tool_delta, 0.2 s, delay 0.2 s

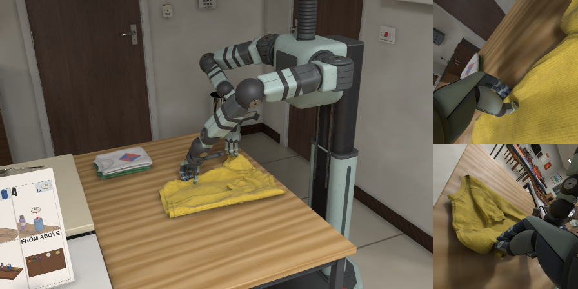R 51 747 1589, 0 100 -1, -23 0 -97, 0, tips 13 31 105, 18 42 105, 4 41 106, -11 38 102. L -116 818 1512, 0 100 -1, 56 -1 -83, 18, tips 13 -22 105, 17 -52 106, 4 -54 105, -11 -53 102. Base. Camera 832, -1 41 91, 100 3 0

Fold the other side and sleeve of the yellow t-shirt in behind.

R500500500t504537479i497477487m500489493r500500500 L501506504500500500485t499492500i500509500m500509500r500509500 B500500500
